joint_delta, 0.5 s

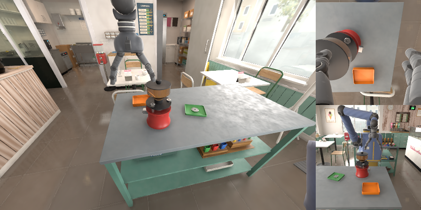R joints 146 15 -114 105 -68 50 88, 621 41 1162, 0 1 -100, 0 100 1, 152, tips 0 -92 177, 15 90 178, -15 90 178. Torso joints 502. Camera 142 -13 1336, 82 -10 -57, -12 -99 0

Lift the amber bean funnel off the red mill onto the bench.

R520551421490480497388500i500500500m500500500
